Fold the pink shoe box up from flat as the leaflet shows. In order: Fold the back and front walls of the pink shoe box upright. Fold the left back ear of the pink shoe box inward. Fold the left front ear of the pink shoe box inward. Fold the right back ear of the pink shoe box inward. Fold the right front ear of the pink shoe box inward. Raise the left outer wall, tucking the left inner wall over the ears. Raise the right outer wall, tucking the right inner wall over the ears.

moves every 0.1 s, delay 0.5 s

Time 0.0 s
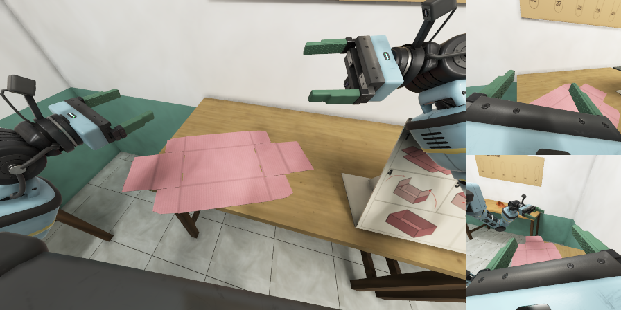C548 R532525332401506511508463592110e613565268 L439547340554508584582517446110e383602252

hold
R500497500 L500497500
R500491499e496495501 L500491500e501492501
R500482499501500500500e494488501 L500483499501500500500e502485499
R500475499e494481501 L499476499e501479500
R500472499e494477501 L500472500e500476505
R499472499e495475500 L500471500e500475504
R500477500e496477498 L500476499500500500500e501477499
R500478499501500500500e496477498 L500478499e502478497
R500479499e495477497 L500479500e503479496
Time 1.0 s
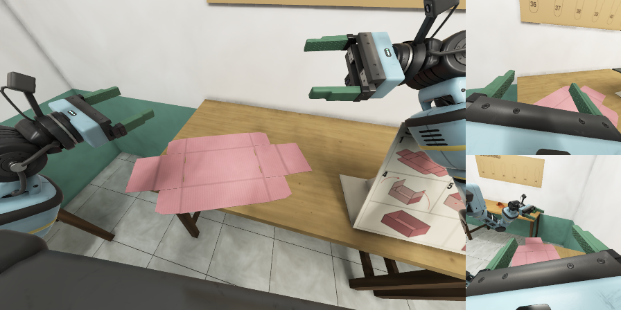C548 R533524333401506511508462592110e611567269 L439546341554507584582517446110e384603254

R500478500e495475496 L500478500e502477496
R500479500e494475496 L500479500500500500500e502477495
R500481500e493476495 L500481500e502478494
R500487501499500500500e493479494 L500487501e503480490
R500496503498500500500e493485493 L500495502499500500500e503485488
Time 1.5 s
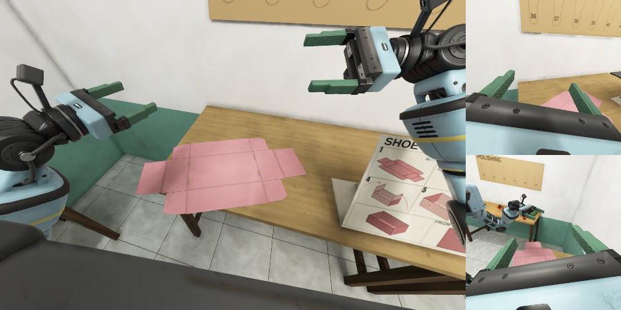C548 R533523338401506511508461592110e610567274 L440545346554507584582517446110e385604260

R500504503e495495496 L500503502498500500500
hold
hold
hold
hold
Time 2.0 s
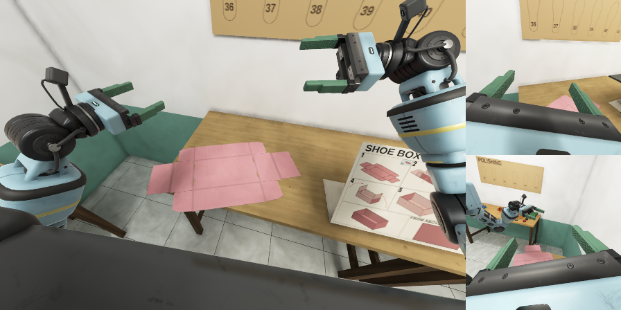C548 R535527346401506511508462592110e608569280 L441550355554507584582517446110e388605265

B500501500
B502504499
B505509497
L499500501 B508515494
B511521493
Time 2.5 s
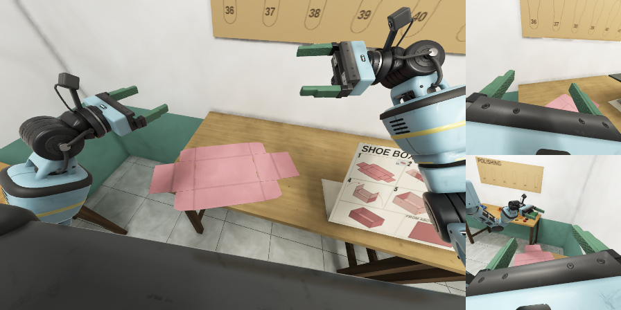C548 R535530348401506511508463592110e607569280 L441553356554508584582516446110e388605265

B513525491
B515529490
B517532489
B518534489
B519535488
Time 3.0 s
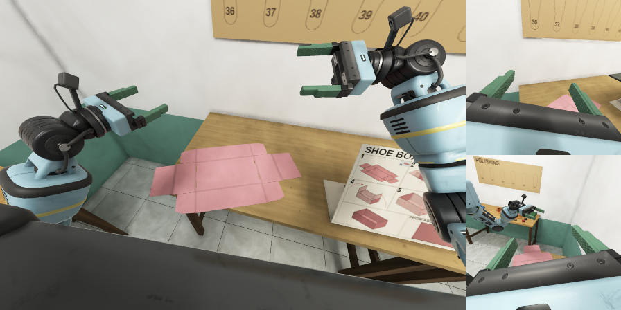C548 R535530348401506511508462592110e607569280 L441552356554508584582517446110e389605264

B519536487
B519536487
B518534488
B517532489
B516530490
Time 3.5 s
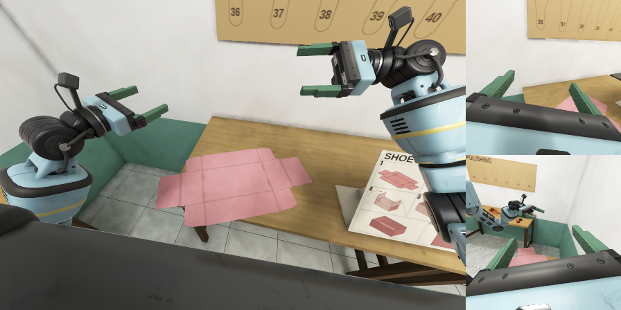C548 R535530348401506511508463592110e608569279 L441552356554508584582516446110e390605263

B514526491
B511521492
B508516494
B506511496
B503506498
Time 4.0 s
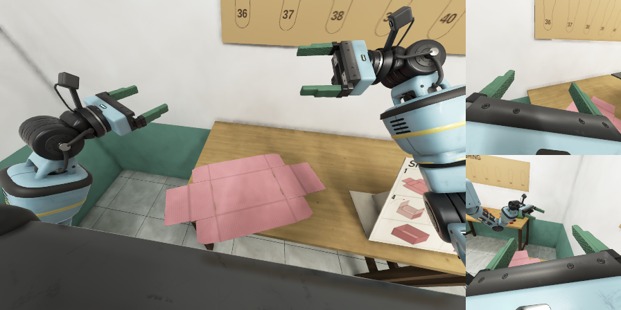C548 R535530348401506511508463592110e608569279 L441552356554508584582516446110e390605263

R501500500
hold
hold
hold
hold
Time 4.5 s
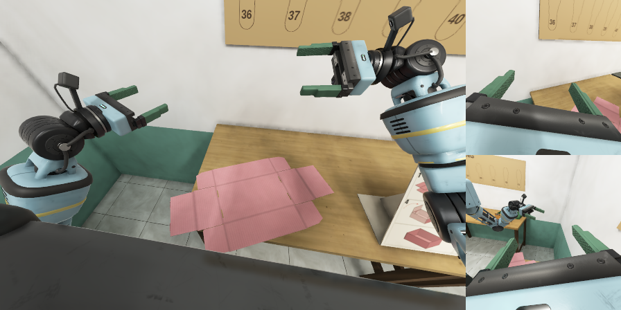C548 R535530348401506511508463592110e607569280 L441552356554508584582516446110e389605264

R501512494499499497500 L510509502498503502500
R503525487498499494500 L521519503495505504500
R504534483497498492500 L529526504493507505500
R504538481497498491500 L532528504492509505500
R504543479496498490500 L535532505491510506500
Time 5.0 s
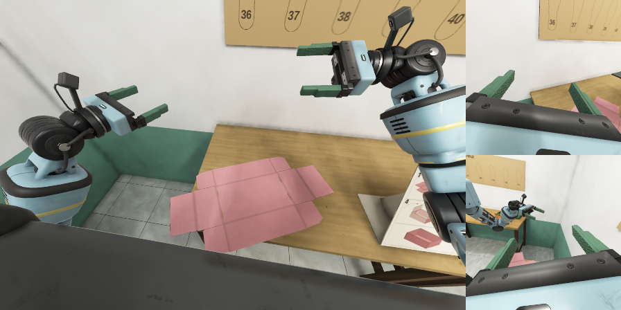C548 R535530348401506511508463592110e607569280 L441552356554508584582516446110e388605265

R505548476496497489500 L539536505491510507500
R506549475496497488500 L541537505490511508500
R506550475496497487500 L541538505490511508500
R506549475496497488500 L540537505490511507500
R506550475495497488500 L539537505490511507500
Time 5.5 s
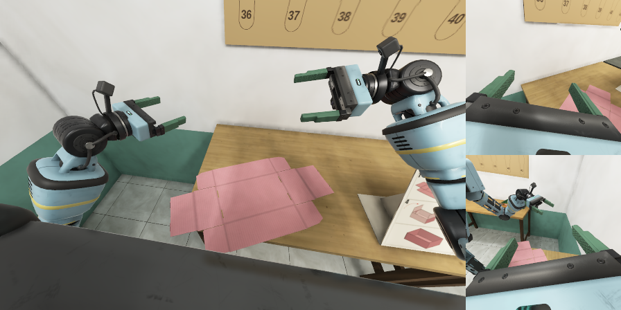C548 R536546341402519508501466594110e611573274 L454564358562521575574516435110e390605268

R507550475495497488500 L540537505490511508500
R507550475496497488500 L540537504490511508500e528498522
R507549475496497488500 L539536504490511508500e531498521
R506550474496497488500 L539537504490511507500
R505549476496497488500 L538537505491510507500
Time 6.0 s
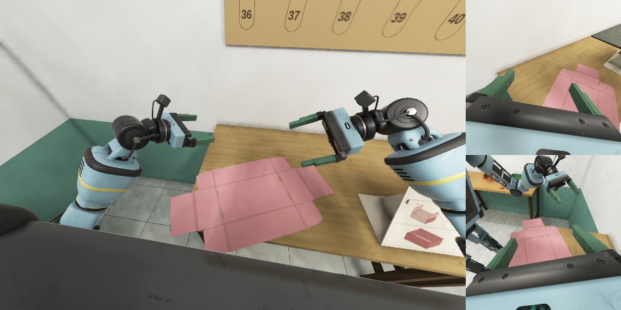C548 R539572327409540501490474596110e619578262 L476584361571542556557512419110e397604278

R504551477496497488500 L537539505491509507500
R500550479496498490500 L535539505492508506500
R497549481497499492500 L532540505494506505500
R493542486498499495500 L526536504496504503500
R490536490499499497500 L521532504498503502500
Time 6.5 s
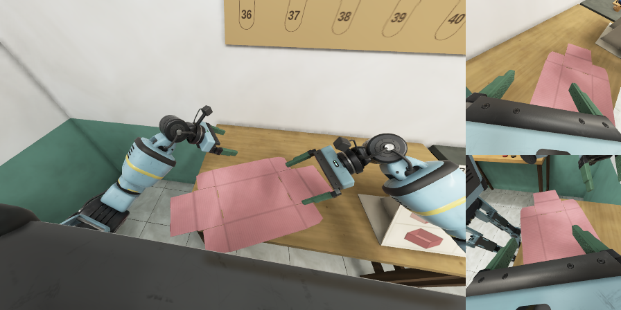C548 R543599314420559493480485597110e623581252 L498605363573561531537502407110e412602290

R490529494500499498500 L515527504
R492522496 L511520503
R495512498 L505511501
hold
L500500500
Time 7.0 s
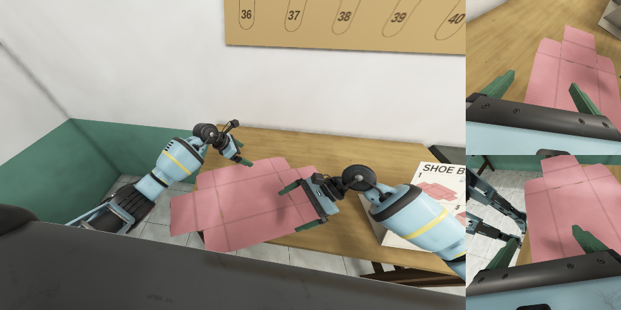C548 R541624304429570487476494597110e623587247 L515625365570570514526494404110e429599297

hold
hold
hold
R500507499 L503508498499500500500
R499519496 L508523495
R499525494 L509530493
